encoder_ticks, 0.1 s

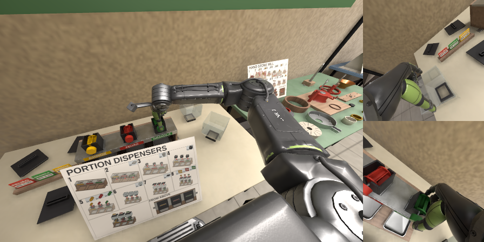R joints 90 31 -92 102 58 -78 74, 529 -76 190, -7 0 -100, 100 1 -7, 54, tips 15 0 124, 15 93 125, 6 45 63, -10 42 56, -22 42 51. L joints 70 102 -81 74 118 -49 -38, 348 677 181, 0 1 -100, -100 0 0, 66, tips 15 8 124, 15 -101 125, 6 -44 74, -10 -40 66, -21 -39 60. Torso joints 403. Base. Head -21 45. Camera 98 -27 615, 66 -26 -70, -37 -93 0
3072,2398,1004,3206,2706,1163,2892,54,15,0,124,15,93,125,6,45,63,-10,42,56,-22,42,51,2840,3210,1131,2892,3394,1487,1619,66,15,8,124,15,-101,125,6,-44,74,-10,-40,66,-21,-39,60,403,0,0,2048,1804,2558

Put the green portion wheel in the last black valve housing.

3074,2397,987,3206,2703,1175,2901,39,15,13,125,15,80,126,6,45,63,-10,42,56,-21,42,51,2897,3208,1091,2891,3374,1477,1625,66,15,8,124,15,-101,125,6,-44,74,-10,-40,66,-21,-39,60,404,0,0,2048,1804,2558
